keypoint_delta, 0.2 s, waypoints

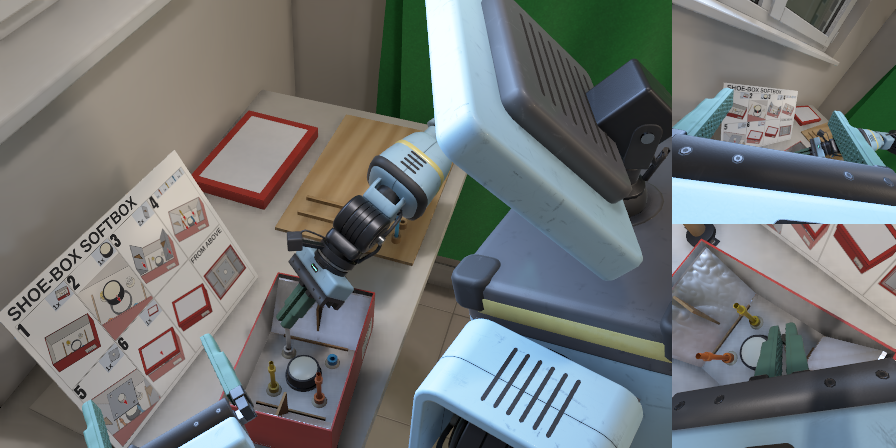R -82 927 750, -59 73 -33, -49 -1 87, 6. L -169 555 373, -45 7 89, 86 -24 45, 110. Base. Camera 1027, 0 69 73, 100 0 0

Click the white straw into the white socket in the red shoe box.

R500510500497500505503500495 L500500501499501499499501499 B500500500
